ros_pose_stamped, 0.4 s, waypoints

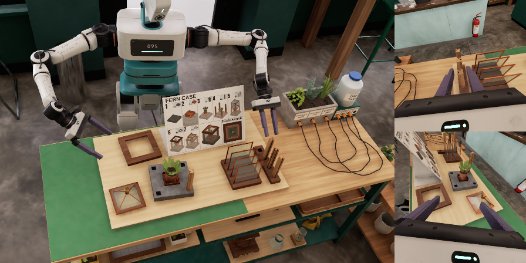R 564 -223 200, 20 76 -62, 97 -26 0, 128. L 527 550 212, 78 15 -61, 19 -98 0, 39. Base. Camera 1706 -90 1600, -65 15 -75, 11 99 11
right_pose: {position: {x: 0.5641, y: -0.2232, z: 0.2004}, orientation: {x: -0.714, y: -0.548, z: -0.345, w: 0.267}}
right_gripper: {position: 0.1275}
left_pose: {position: {x: 0.5272, y: 0.5503, z: 0.2117}, orientation: {x: -0.893, y: -0.088, z: -0.439, w: 0.043}}
left_gripper: {position: 0.0392}
base: {forward: 0.0000, left: 0.0000, turn_left: 0.000}

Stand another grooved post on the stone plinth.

right_pose: {position: {x: 0.5642, y: -0.2232, z: 0.2003}, orientation: {x: -0.714, y: -0.548, z: -0.345, w: 0.267}}
left_pose: {position: {x: 0.5505, y: 0.5567, z: 0.1622}, orientation: {x: -0.893, y: -0.089, z: -0.439, w: 0.043}}
